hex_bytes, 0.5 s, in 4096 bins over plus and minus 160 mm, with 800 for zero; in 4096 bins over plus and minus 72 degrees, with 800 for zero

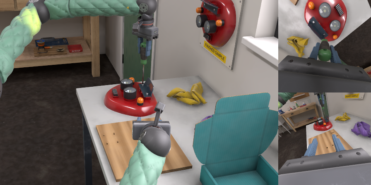R 54 646 1020, -4 27 96, 100 1 4, 50. L 43 610 1531, -1 100 1, -75 -1 66, 33. Camera 1608, 2 47 88, 100 -4 0

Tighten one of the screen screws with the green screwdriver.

8057F77F68008008008B98137FB7EA80280618AFFC
